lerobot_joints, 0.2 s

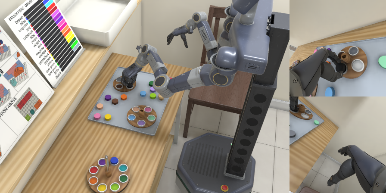R joints 6 12 33 119 16 -100 -33, 402 -343 118, 0 0 -100, 100 0 0, 96, tips 15 -12 123, 21 106 124, 4 106 125, -13 107 122, -28 104 102. L joints -4 60 -71 55 18 -89 94, 598 13 46, 0 0 -100, -79 -61 0, 27, tips 15 -25 124, 24 -67 125, 6 -67 125, -10 -43 56, -22 -42 51. Torso joints 556. Base. Camera 63 1384 1357, 22 -68 -70, -95 -31 0
{"right_j1.pos": 5.8, "right_j2.pos": 12.5, "right_j3.pos": 32.9, "right_j4.pos": 119.2, "right_j5.pos": 16.3, "right_j6.pos": -99.8, "right_j7.pos": -32.7, "right_grip.pos": 100, "right_thumb_x.pos": 15.0, "right_thumb_y.pos": -12.0, "right_thumb_z.pos": 123.1, "right_index_x.pos": 21.1, "right_index_y.pos": 105.6, "right_index_z.pos": 124.2, "right_middle_x.pos": 4.0, "right_middle_y.pos": 106.3, "right_middle_z.pos": 125.3, "right_ring_x.pos": -12.5, "right_ring_y.pos": 106.7, "right_ring_z.pos": 121.6, "right_little_x.pos": -28.1, "right_little_y.pos": 104.4, "right_little_z.pos": 102.2, "left_j1.pos": -4.0, "left_j2.pos": 59.9, "left_j3.pos": -71.1, "left_j4.pos": 55.0, "left_j5.pos": 17.9, "left_j6.pos": -88.7, "left_j7.pos": 94.2, "left_grip.pos": 28, "left_thumb_x.pos": 14.9, "left_thumb_y.pos": -24.9, "left_thumb_z.pos": 124.1, "left_index_x.pos": 23.8, "left_index_y.pos": -66.8, "left_index_z.pos": 125.3, "left_middle_x.pos": 6.3, "left_middle_y.pos": -67.3, "left_middle_z.pos": 124.9, "left_ring_x.pos": -9.8, "left_ring_y.pos": -43.4, "left_ring_z.pos": 55.6, "left_little_x.pos": -21.8, "left_little_y.pos": -42.1, "left_little_z.pos": 50.6, "t1.pos": 556.2, "forward.pos": 0.0, "left.pos": 0.0, "turn_left.pos": 0.0}

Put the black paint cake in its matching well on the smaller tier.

{"right_j1.pos": 5.8, "right_j2.pos": 12.6, "right_j3.pos": 32.9, "right_j4.pos": 119.2, "right_j5.pos": 16.3, "right_j6.pos": -99.9, "right_j7.pos": -32.7, "right_grip.pos": 100, "right_thumb_x.pos": 14.9, "right_thumb_y.pos": -12.0, "right_thumb_z.pos": 123.1, "right_index_x.pos": 21.1, "right_index_y.pos": 105.6, "right_index_z.pos": 124.3, "right_middle_x.pos": 3.9, "right_middle_y.pos": 106.3, "right_middle_z.pos": 125.3, "right_ring_x.pos": -12.6, "right_ring_y.pos": 106.7, "right_ring_z.pos": 121.6, "right_little_x.pos": -28.2, "right_little_y.pos": 104.3, "right_little_z.pos": 102.2, "left_j1.pos": -3.9, "left_j2.pos": 60.3, "left_j3.pos": -72.8, "left_j4.pos": 54.3, "left_j5.pos": 19.2, "left_j6.pos": -87.8, "left_j7.pos": 95.0, "left_grip.pos": 13, "left_thumb_x.pos": 16.0, "left_thumb_y.pos": -37.8, "left_thumb_z.pos": 121.2, "left_index_x.pos": 22.7, "left_index_y.pos": -59.3, "left_index_z.pos": 123.5, "left_middle_x.pos": 6.2, "left_middle_y.pos": -61.7, "left_middle_z.pos": 123.0, "left_ring_x.pos": -10.0, "left_ring_y.pos": -42.9, "left_ring_z.pos": 55.8, "left_little_x.pos": -21.5, "left_little_y.pos": -42.1, "left_little_z.pos": 50.6, "t1.pos": 555.9, "forward.pos": 0.0, "left.pos": 0.0, "turn_left.pos": 0.0}
